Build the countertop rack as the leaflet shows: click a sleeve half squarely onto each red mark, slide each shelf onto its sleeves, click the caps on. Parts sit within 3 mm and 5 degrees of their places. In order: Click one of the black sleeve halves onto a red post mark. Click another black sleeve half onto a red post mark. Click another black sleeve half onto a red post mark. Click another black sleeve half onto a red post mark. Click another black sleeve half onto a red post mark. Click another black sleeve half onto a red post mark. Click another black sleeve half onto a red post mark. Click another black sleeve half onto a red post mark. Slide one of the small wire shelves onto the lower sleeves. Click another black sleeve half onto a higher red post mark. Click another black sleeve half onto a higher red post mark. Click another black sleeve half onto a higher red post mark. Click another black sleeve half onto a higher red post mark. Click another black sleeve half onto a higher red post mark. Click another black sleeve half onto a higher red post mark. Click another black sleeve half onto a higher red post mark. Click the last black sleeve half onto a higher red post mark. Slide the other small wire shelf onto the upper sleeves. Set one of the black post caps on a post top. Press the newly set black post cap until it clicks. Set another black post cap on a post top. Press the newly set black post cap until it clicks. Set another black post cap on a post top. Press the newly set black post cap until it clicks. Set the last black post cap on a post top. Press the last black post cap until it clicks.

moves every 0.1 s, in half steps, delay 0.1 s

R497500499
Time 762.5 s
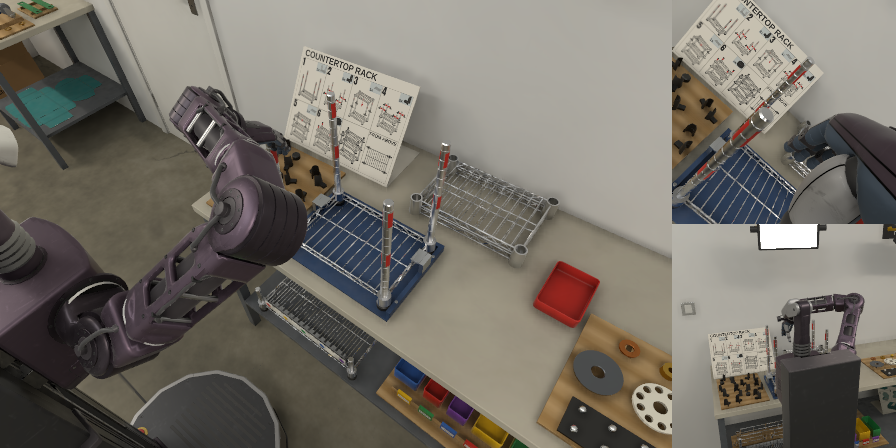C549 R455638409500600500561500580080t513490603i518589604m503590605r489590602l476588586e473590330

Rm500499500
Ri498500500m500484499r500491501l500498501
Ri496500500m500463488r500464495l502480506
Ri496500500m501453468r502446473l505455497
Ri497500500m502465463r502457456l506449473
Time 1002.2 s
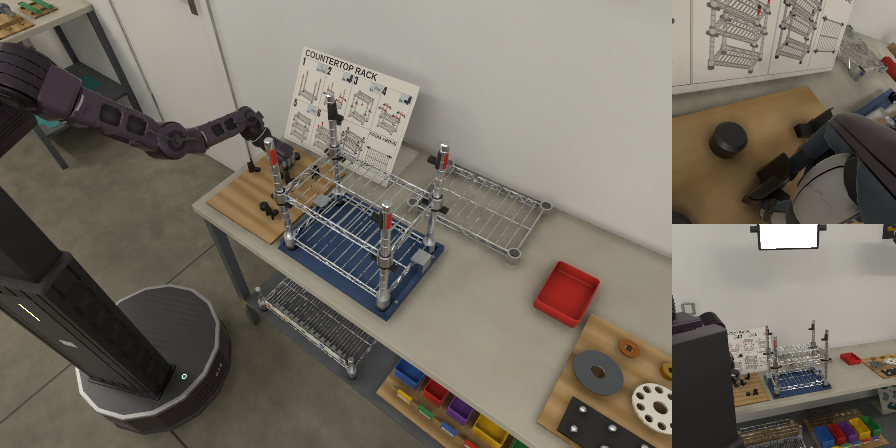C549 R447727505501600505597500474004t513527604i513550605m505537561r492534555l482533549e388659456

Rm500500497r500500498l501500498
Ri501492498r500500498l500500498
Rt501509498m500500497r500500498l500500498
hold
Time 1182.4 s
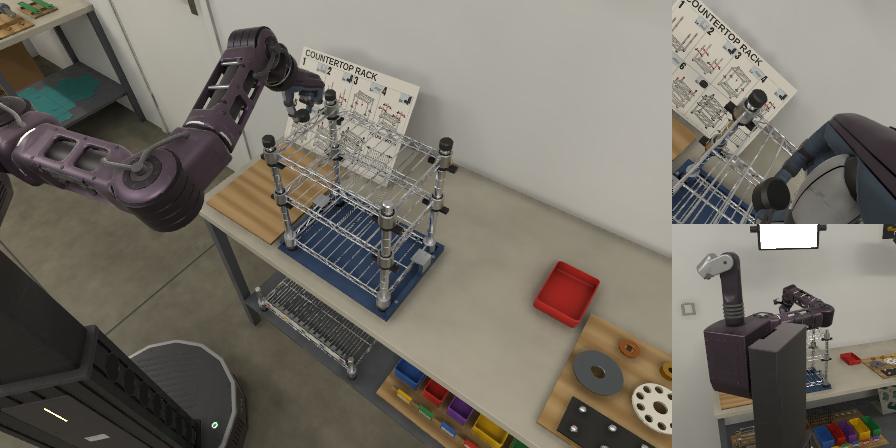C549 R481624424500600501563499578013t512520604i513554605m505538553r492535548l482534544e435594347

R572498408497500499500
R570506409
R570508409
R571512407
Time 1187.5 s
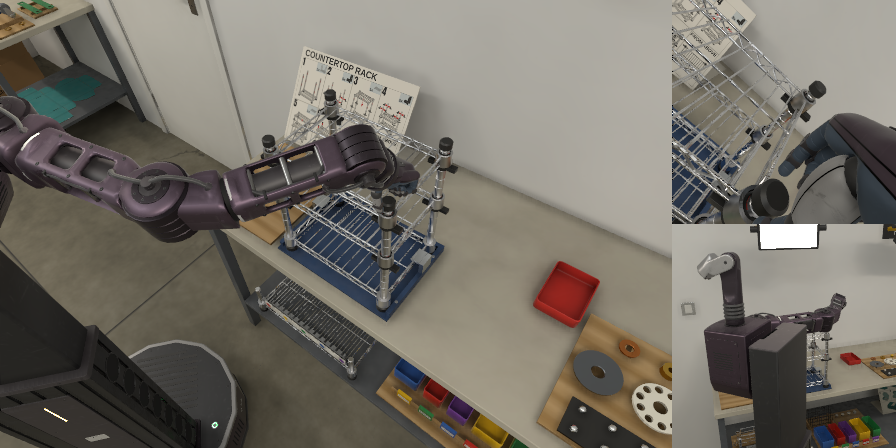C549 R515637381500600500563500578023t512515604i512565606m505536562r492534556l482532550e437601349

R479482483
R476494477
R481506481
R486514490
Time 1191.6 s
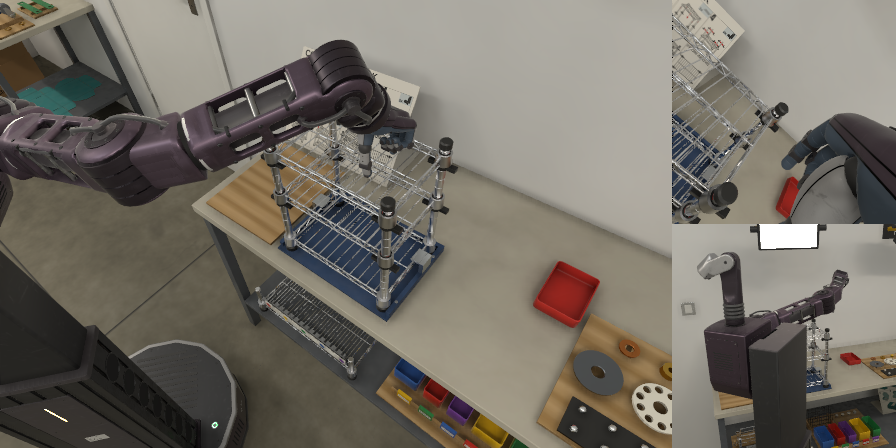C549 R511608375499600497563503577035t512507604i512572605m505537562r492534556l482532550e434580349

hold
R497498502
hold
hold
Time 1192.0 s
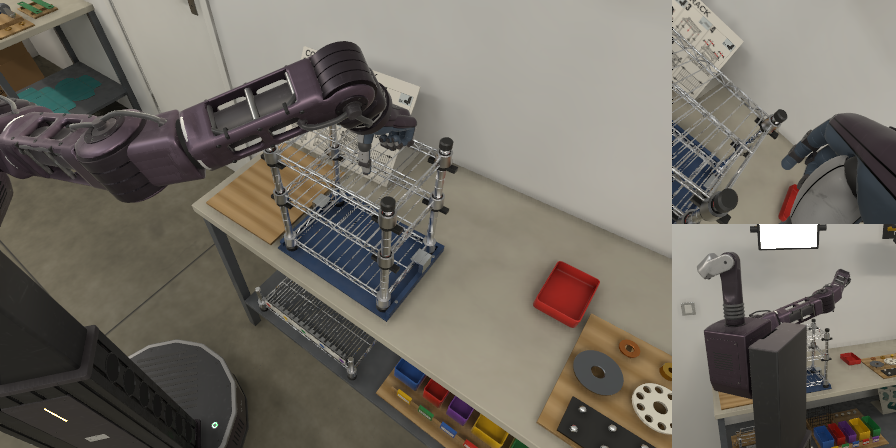C549 R511608376499600499563502578035t512507604i512572605m505537562r492534556l482532550e434580349

R480512527498492501500t500505500i500495500
R464526554498482501500
R447538580501474502500t500505500i500495500
R439542590503470501500t500504500i500496500
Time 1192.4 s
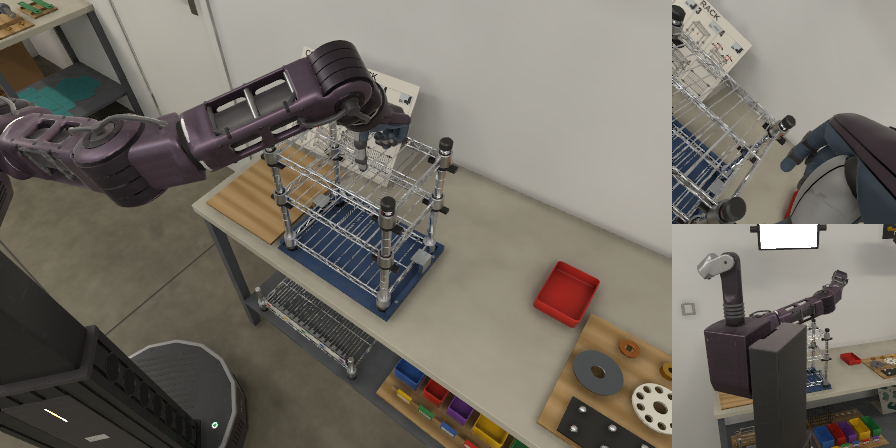C549 R508610380499600498558502581030t513510604i512568605m505537562r492534556l482532550e434581347

R431544592502466499500t500501500i500498500
R427544593502464499500t501507499i501492499m500500499r500500499l500500499e499524491
R421540592501462502500t500502500i500496500m500500501r499500500l500501500
R416536590499460503500t500509499i501490499m500500499r500500498l500501499
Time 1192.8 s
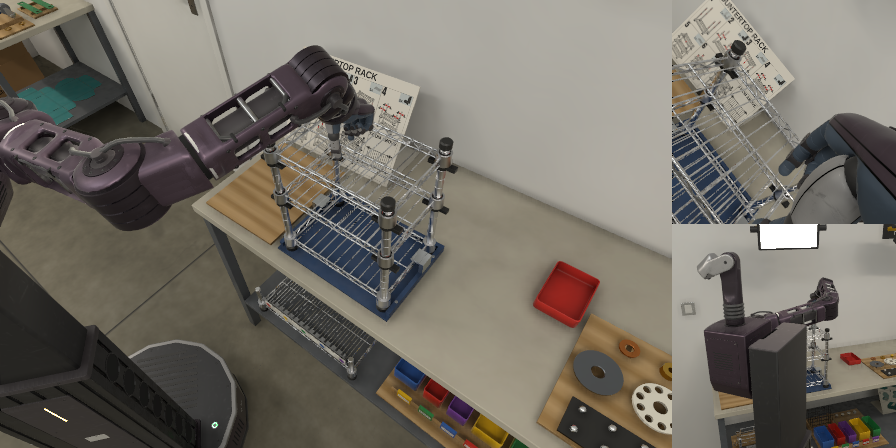C549 R495619398500600498539501592024t513514604i513564605m505537562r492534555l482532550e432587343

R410530582498458504500t500498500i500503500m500500501r500500501l500500501
R403526575498458504500r500500501
R395524563499460503500r500500501
R395522547503462501500
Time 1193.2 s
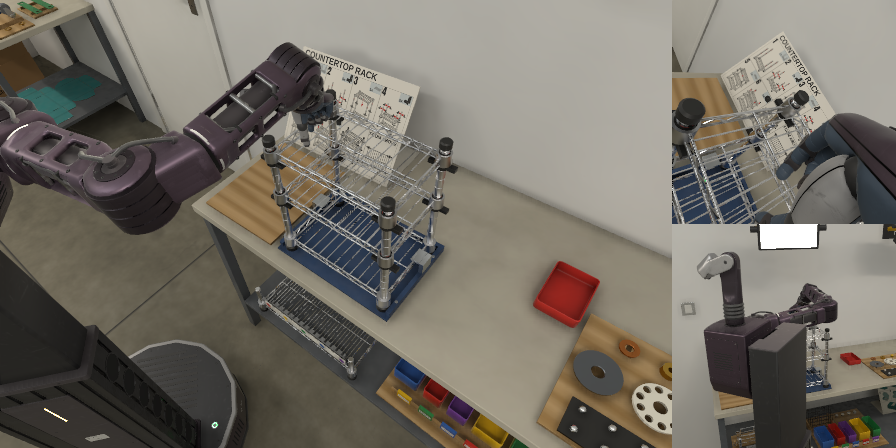C549 R478626414498600497511503599020t513516604i513562605m505536562r492534556l482533550e433590344

R404518531503468498500
R422514519503476498500
R454508510502486499500
hold
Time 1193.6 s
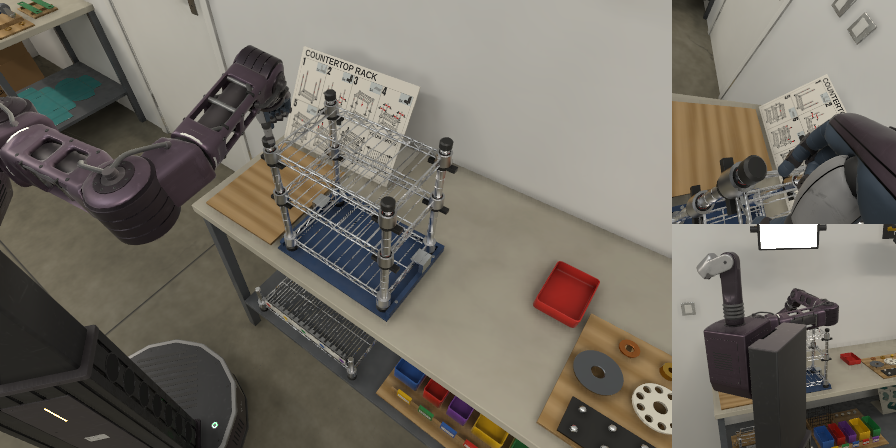C549 R460629421500600498489502599023t513514604i513564605m505536563r492534556l482533550e432592342

hold
hold
hold
hold
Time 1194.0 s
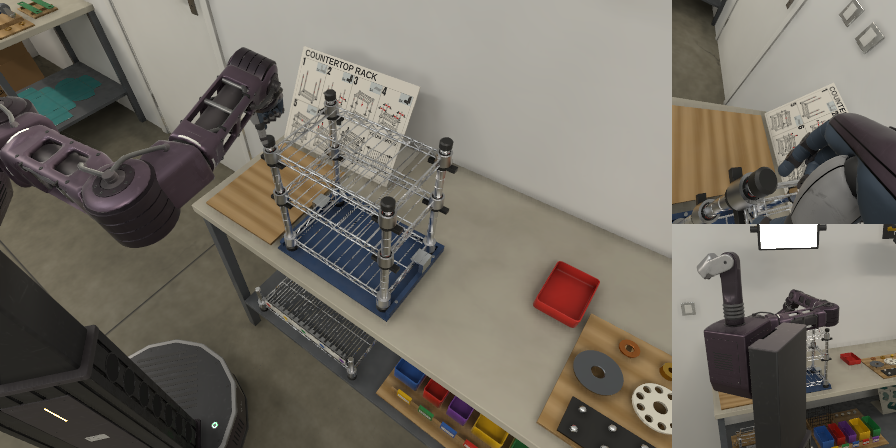C549 R457630422500600499487501599023t513514604i513564605m505536563r492534556l482533550e432593341

R498500501
hold
R498500501
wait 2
R497510502503500501500
R498522504
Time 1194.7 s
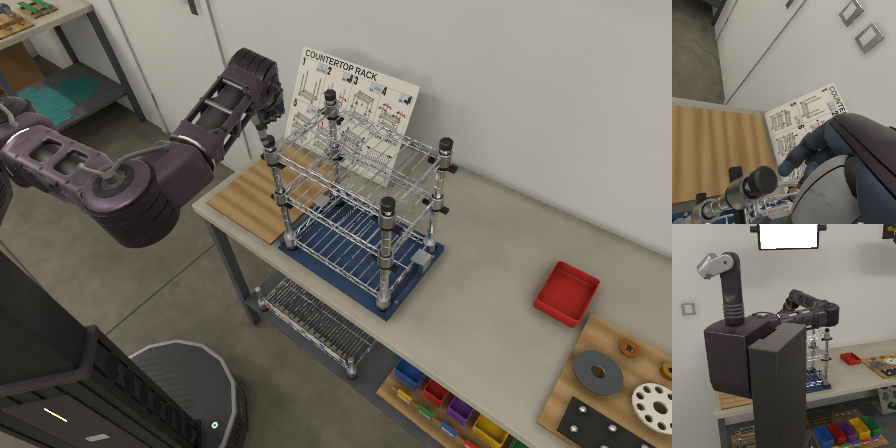C549 R458630422500600499487501599023t513514604i513564605m505536563r492534556l482533550e432593341

R498526504
R498524504502500499500
R497522502
R497520502
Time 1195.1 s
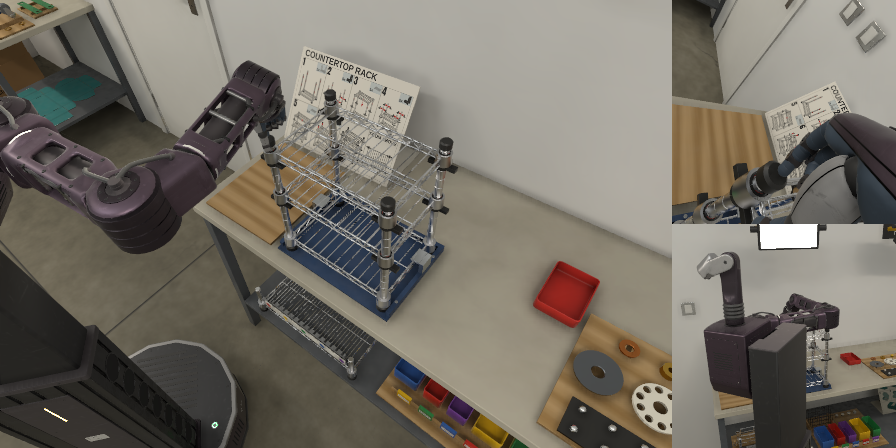C549 R458635422500600501487499599023t513514604i513564605m505536563r492534556l482533550e432595341

R497518502
R498522501i500501501
R498528501
R498532501
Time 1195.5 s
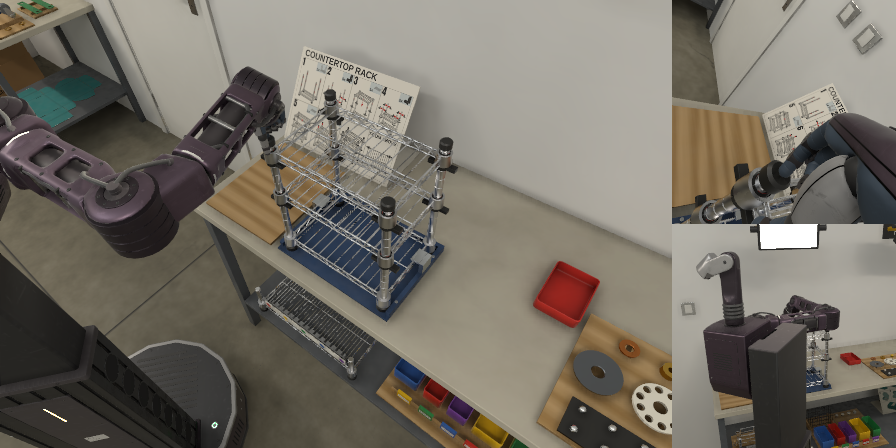C549 R457636422500600503487497599023t513514604i512563604m505536563r492534556l482533550e432597341

R500534500
R500538500i501502502
R501540502
Ri502503503
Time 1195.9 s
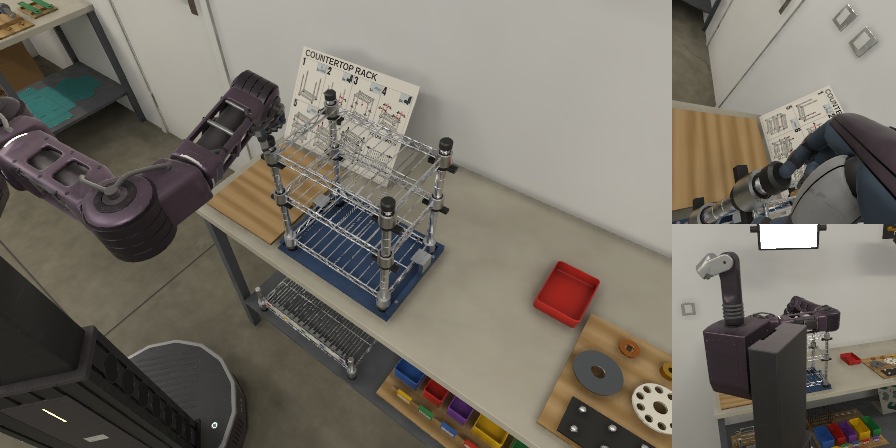C549 R457636422500600505487495599023t513514604i512563604m505536563r492534556l482533550e432598340

R504504507498500501500i502504503
Ri502505503
R503506508
Ri500506501
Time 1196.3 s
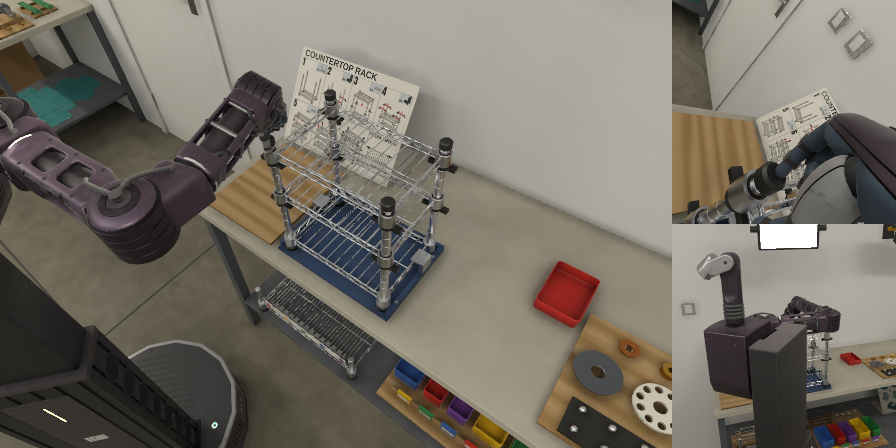C549 R458636423499600507488493599023t513514604i514562606m505536563r492534556l482533550e431599340

hold
R497506502i499506500
R497504502i499506499
R497502502i499506499
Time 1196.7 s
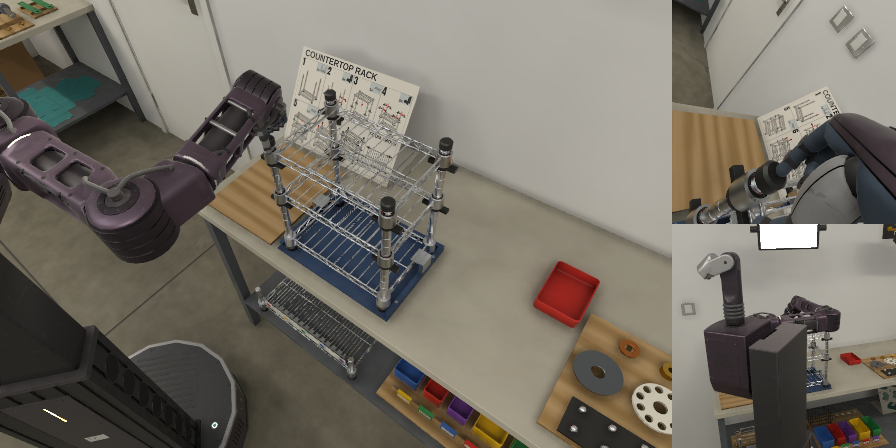C549 R458636422500600506488494599024t513514604i513564606m505536563r492534556l482533550e431598340

R497500502
R497492502494500499500t499492501i499512499
R494478502492498498500
R494456502490498499500t500494500i500503499
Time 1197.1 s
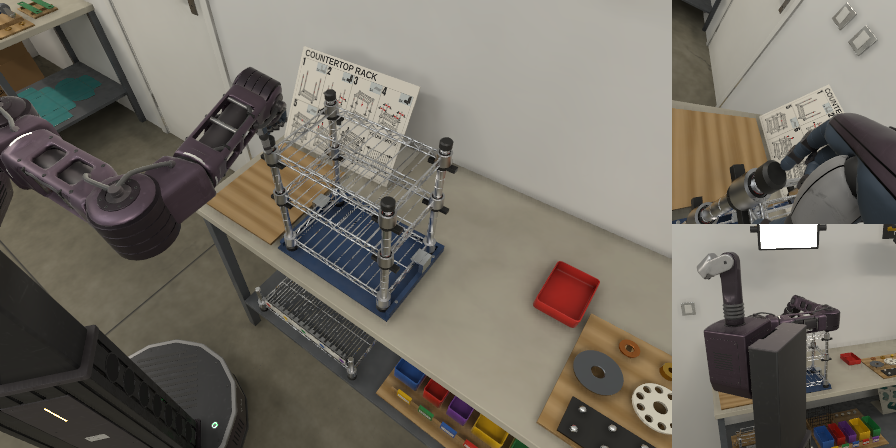C549 R458635422500600504487496599032t513510605i513574606m505536563r492534556l482533550e431597340

R494436502493500500500i500497500
R497416502494500499500i500496500
R497402502i500497500
R497404502e503454515
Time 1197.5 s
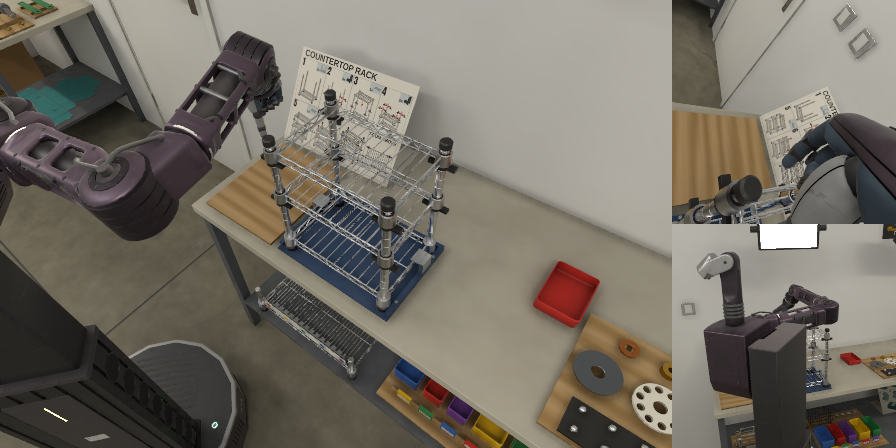C549 R458621422501600499487501599035t513507604i512573605m505537563r492534556l482533550e432590342

R497420502e498450511
R497444502e495456508
R497474502e497480502
Re498494501
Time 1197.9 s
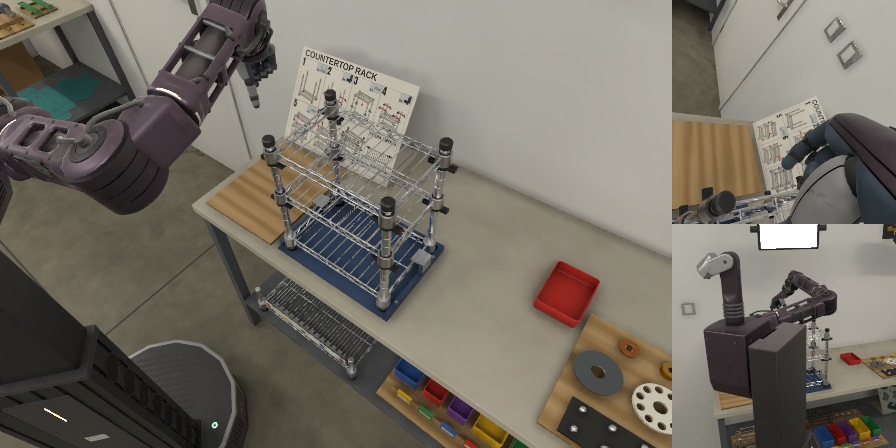C549 R458607422501600499487501599035t513507604i513572605m505537563r492534556l482533550e432580344

hold
hold
hold
hold
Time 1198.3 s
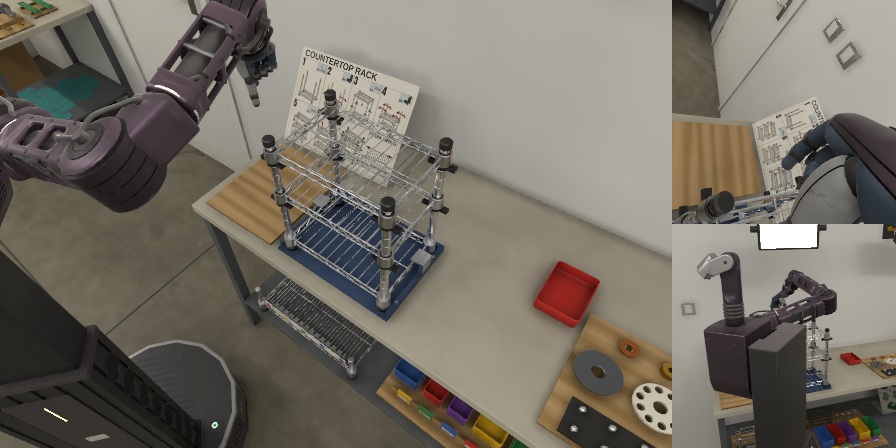C549 R458607422501600499487501599035t513507604i513572605m505537563r492534556l482533550e432580344

hold
hold
hold
hold
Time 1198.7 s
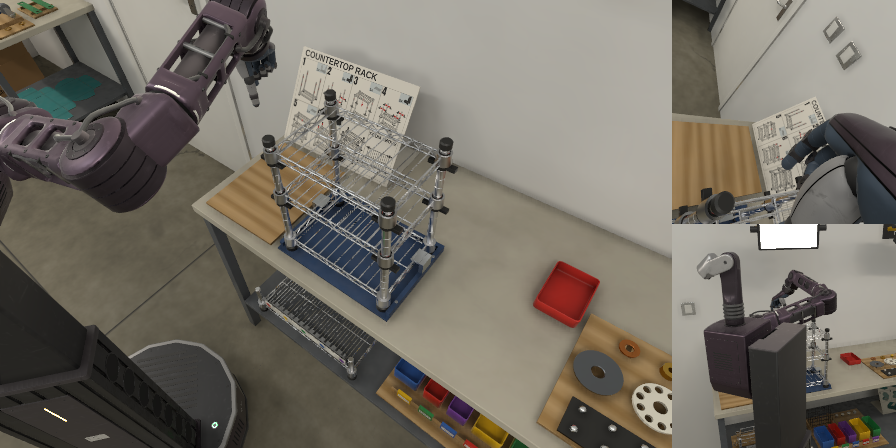C549 R458607422501600499487501599035t513507604i513572605m505537563r492534556l482533550e432580344

hold
hold
hold
hold
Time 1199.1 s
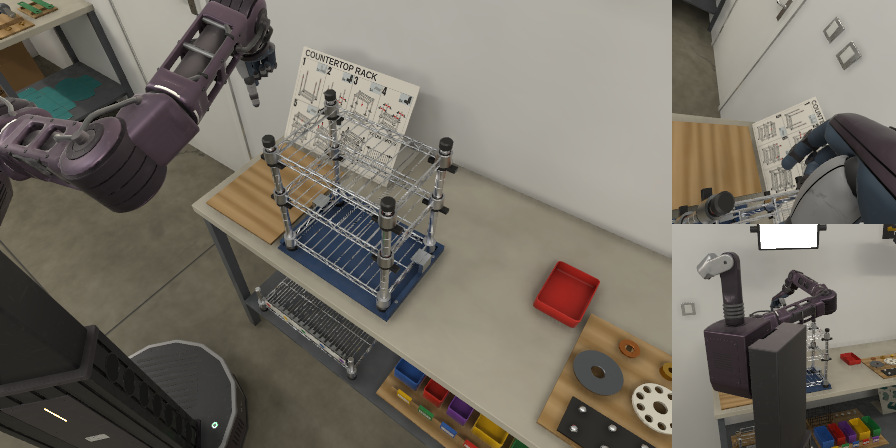C549 R458607422501600499487501599035t513507604i513572605m505537563r492534556l482533550e432580344

done
